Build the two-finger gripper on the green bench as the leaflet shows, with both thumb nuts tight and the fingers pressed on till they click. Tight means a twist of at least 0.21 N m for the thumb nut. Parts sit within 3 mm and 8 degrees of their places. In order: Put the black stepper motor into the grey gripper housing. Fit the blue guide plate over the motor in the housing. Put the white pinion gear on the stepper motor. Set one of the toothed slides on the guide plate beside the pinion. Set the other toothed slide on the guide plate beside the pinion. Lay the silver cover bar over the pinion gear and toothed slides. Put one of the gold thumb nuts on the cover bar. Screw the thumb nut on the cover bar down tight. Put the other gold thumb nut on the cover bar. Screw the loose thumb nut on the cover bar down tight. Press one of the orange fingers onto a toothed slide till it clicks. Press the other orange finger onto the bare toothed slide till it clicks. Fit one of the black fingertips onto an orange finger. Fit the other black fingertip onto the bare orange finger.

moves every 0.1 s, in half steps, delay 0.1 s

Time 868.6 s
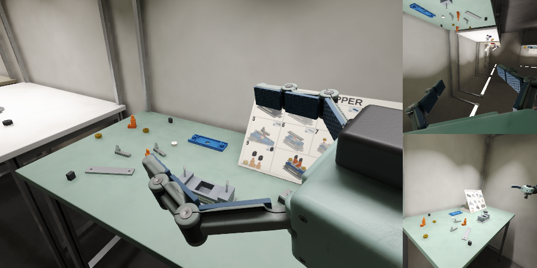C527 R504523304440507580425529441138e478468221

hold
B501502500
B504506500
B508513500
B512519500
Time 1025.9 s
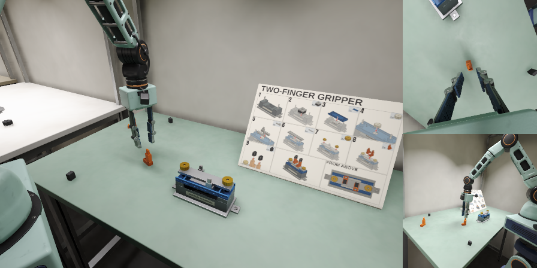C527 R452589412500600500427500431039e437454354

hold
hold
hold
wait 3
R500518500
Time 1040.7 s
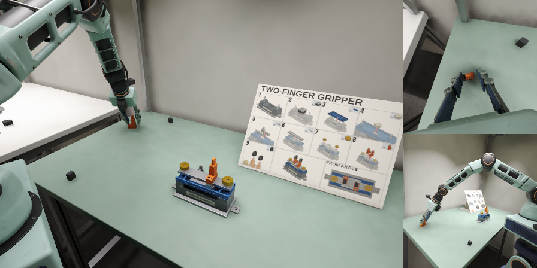C527 R420603481498589546600500503040e436487381

hold
hold
hold
hold
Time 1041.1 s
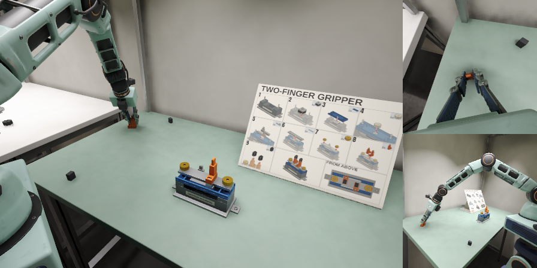C527 R420603482498589546600500503020e436487381

hold
hold
R504484493500506500500
R511470483500512500500
R525464463500522500500
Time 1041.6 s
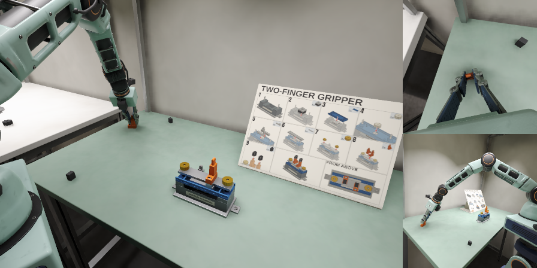C527 R421602481499589546600500501019e435485380

R543468444500532500500
R548472433499538499500
R551474430497538500500
R551476430499538499500
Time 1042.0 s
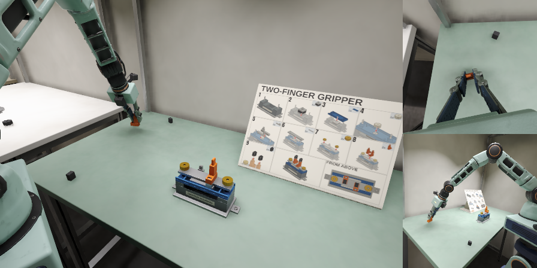C527 R429595470509588546598501480019e428473374

R552480428499540499500
R551480430499540499500
R551480430499538499500
R552480425499538499500
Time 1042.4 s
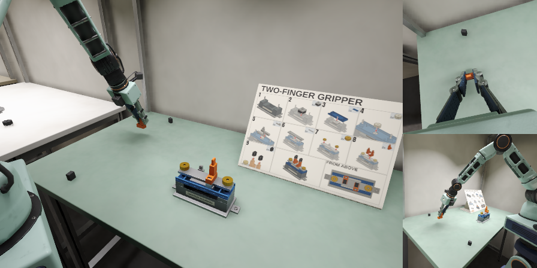C527 R440590455521588542588501453019e419464366

R551482427497538500500
R551482430497540500500
R551482430499540499500e491478475
R551482427499538499500e494478475
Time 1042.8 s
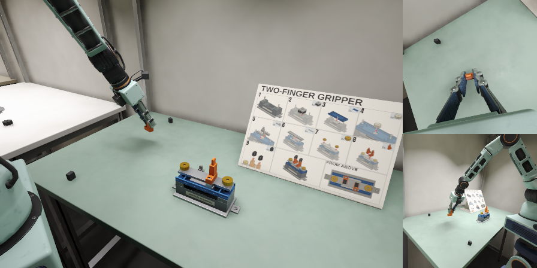C527 R451585439532589533571501429019e414458359

R551482427499538499500
R551480427499540499500
R551480427499538499500
R552480428500538500500
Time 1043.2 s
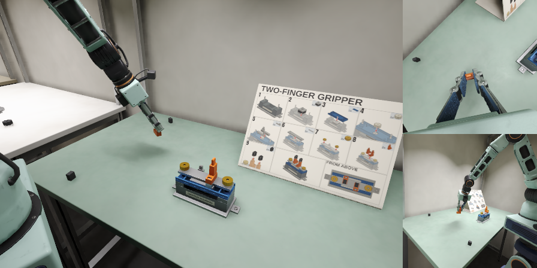C527 R462581423541589522547501412019e413453353

R552482428499538501500
R551482427497538500500
R551482427499540499500
R549482428499540499500
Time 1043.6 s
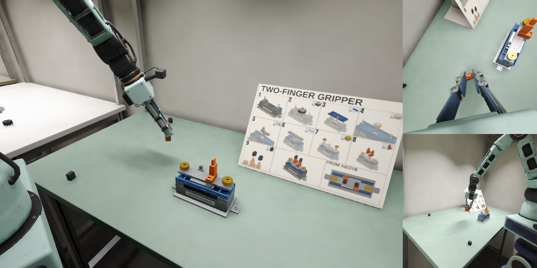C527 R475576405545589508517501401019e415449347

R551484427499538499500
R551486427500538500500
R552488425500538500500
R551494427499538499500
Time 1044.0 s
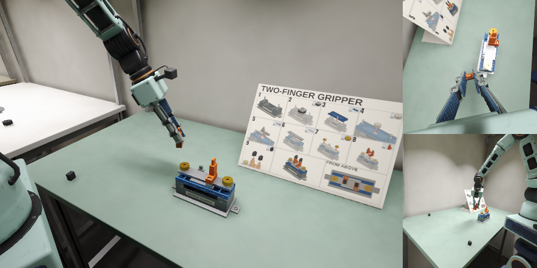C527 R487573389545589495487501401019e419446344

R548500430499538499500
R543510438499532499500
R533518451500526500500
R519522471500518500500
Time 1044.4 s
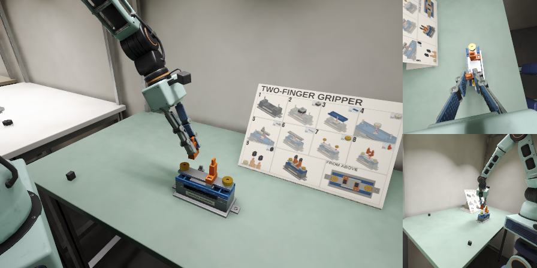C527 R496573375543589484464500407019e422447346

R508520489500510500500
R503512497
hold
R500500500500500500500
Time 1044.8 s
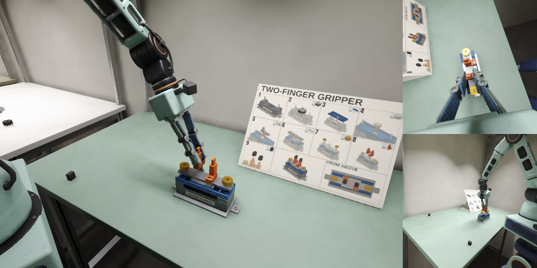C527 R498577371541589480456500410019e424450350

hold
hold
hold
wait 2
R500506500
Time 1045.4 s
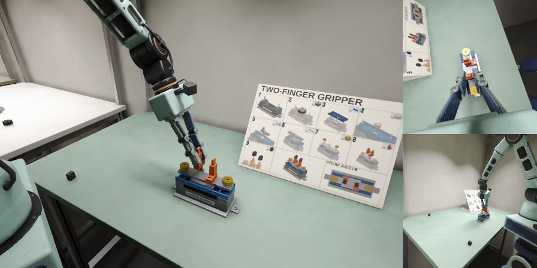C527 R498577371541589480456500410019e424450350

R500512500
R500516500
R499516501
R499516499
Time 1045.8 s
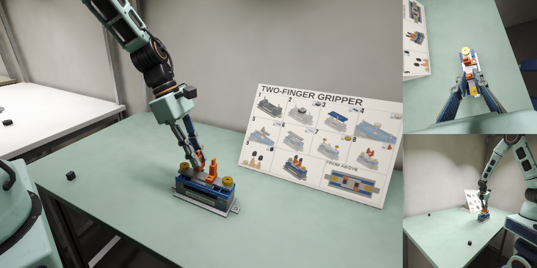C527 R498580371541589480456500410019e424451351

R499514499
R500510500
hold
hold
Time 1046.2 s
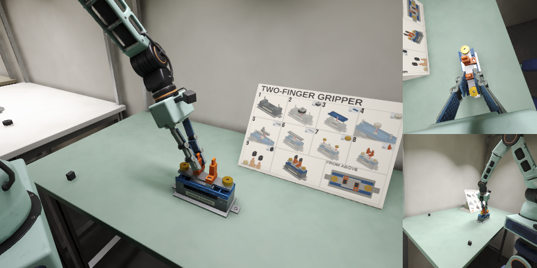C527 R498582371542589480456501410019e424452353

R500508500
R500514500
R500520500
R500522500
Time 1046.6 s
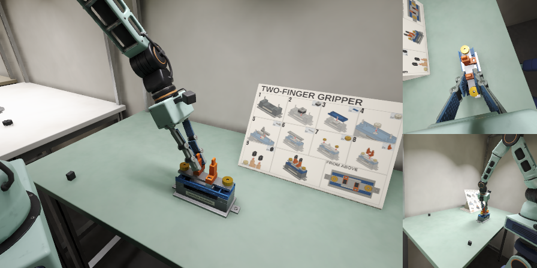C527 R498583371542589480456501410019e424452354

hold
hold
R501512501
R501504501
R501498501
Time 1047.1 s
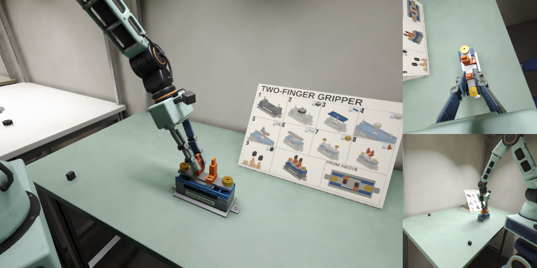C527 R498583371542589480455501411019e423453354

R500494500
R500494500
hold
hold
R500496500500500500510
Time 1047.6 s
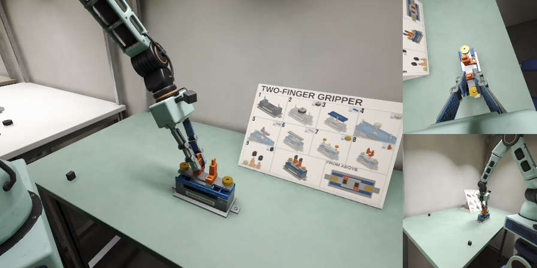C527 R498582371541589480456500410019e424452353

R500496500500500500507
hold
hold
hold
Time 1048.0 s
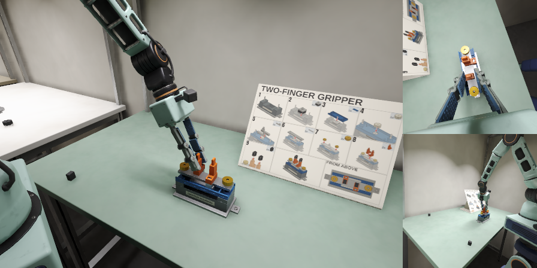C527 R498582371541589480456500410027e424452353

hold
R500480500
R500460500
R499446499
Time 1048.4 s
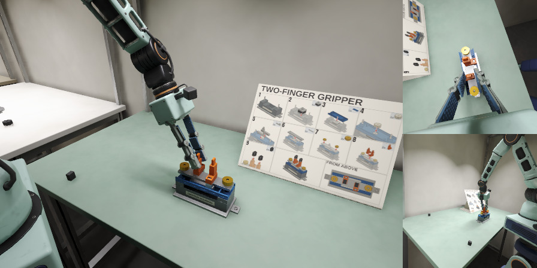C527 R498579371541589480456500410027e424451352

R497446506
R488460538500490500500
R477482573499480499504
R468502597499474499500
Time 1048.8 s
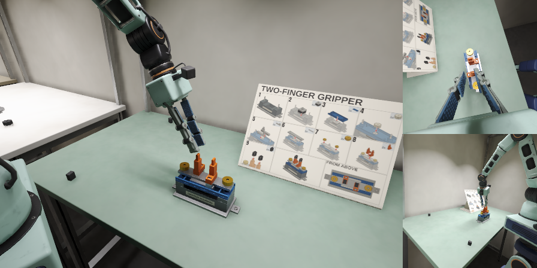C527 R497569377542589483461501408027e423446344

R465516603499472499507
R467522604500470500500
R465524605500470500500
R465524605501470499503
